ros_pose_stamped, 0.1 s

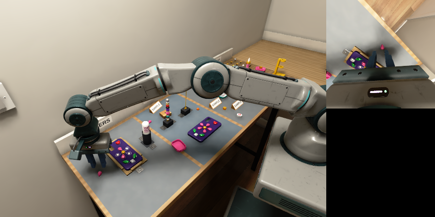R 636 411 53, -1 0 -100, 84 55 0, 23. Base. Camera 205 657 611, 44 -66 -61, -85 -53 -4
pose: {position: {x: 0.6364, y: 0.4106, z: 0.0527}, orientation: {x: -0.475, y: -0.880, z: 0.000, w: 0.003}}
gripper: {position: 0.0233}
base: {forward: 0.0000, left: 0.0000, turn_left: 0.000}

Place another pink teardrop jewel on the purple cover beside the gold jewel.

pose: {position: {x: 0.6393, y: 0.4130, z: 0.0425}, orientation: {x: -0.476, y: -0.880, z: -0.003, w: 0.002}}
base: {forward: -0.0001, left: 0.0000, turn_left: 0.000}
